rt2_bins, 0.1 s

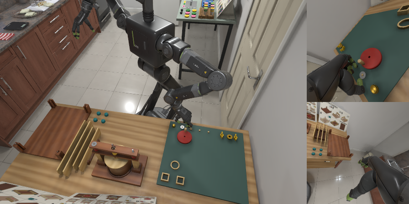R 271 -317 437, 0 0 -100, 100 0 0, 96, tips 15 -12 123, 21 106 124, 4 106 125, -13 107 122, -28 104 102. L 122 443 42, 0 0 -100, 26 -97 0, 23, tips 17 -20 107, 16 -73 108, 6 -44 74, -10 -40 66, -21 -39 59. Base. Camera 696 861 1042, -42 -52 -74, -74 67 -4

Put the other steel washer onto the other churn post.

0 128 128 128 128 128 128 0 128 128 128 128 128 128 128 128 128 128 128 128 128 128 128 128 128 124 128 128 128 194 128 128 128 128 128 128 128 128 128 128 128 128 128 128 128 128 128 128
